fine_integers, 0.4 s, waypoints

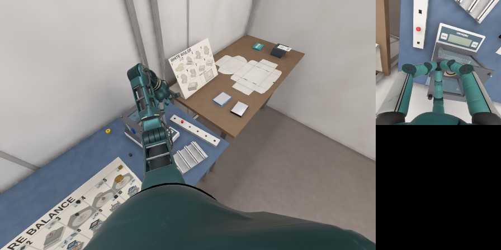R 638 -58 217, 1 0 -100, -34 94 0, 10, tips 0 -13 151, 11 6 151, -12 7 151. Base. Camera 100 -22 781, 56 -18 -81, -30 -95 0
63827,-5755,21709,-5436,30843,7,993,0,-1251,15119,1114,643,15148,-1250,721,15146,0,0,0

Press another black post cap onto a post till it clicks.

63941,-4741,20709,-5719,30871,73,0,-100,51,14418,-591,-160,14148,649,-678,13846,26,0,-3
